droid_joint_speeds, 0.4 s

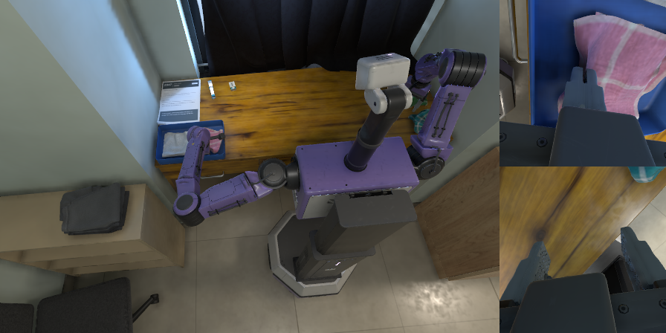R joints 156 5 -22 111 20 -53 33, 443 -394 164, 0 0 -100, -71 -71 0, 80. L joints 109 112 58 116 -85 -73 119, 388 511 30, 31 0 -95, 95 0 31, 2. Torso joints 670. Base. Camera -342 318 1179, 47 0 -88, -8 -100 -4

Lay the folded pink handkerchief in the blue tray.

[0.00, 0.00, 0.00, 0.00, 0.00, 0.00, 0.00, 0.15, -0.02, -0.21, 0.01, -0.14, 0.18, -0.18, 0.10, 0.76, 0.000, 0.000, 0.000, 0.000]
